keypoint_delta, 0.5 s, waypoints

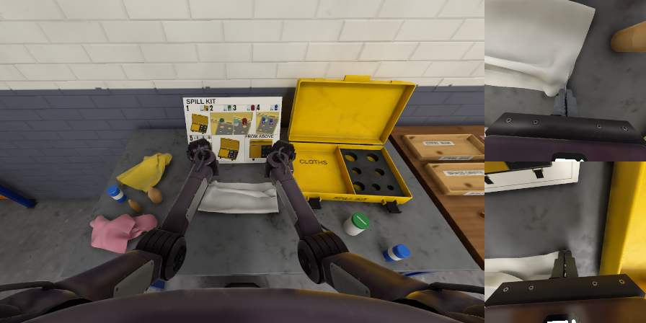R 144 703 439, 0 100 0, 100 0 1, 2. L -150 699 445, 0 100 0, -100 0 -1, 2. Base. Head 0 52. Camera 717, 0 78 62, 100 0 0

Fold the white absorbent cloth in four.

R500503499495500501504500501 L499507499494500498503501499 B500500500
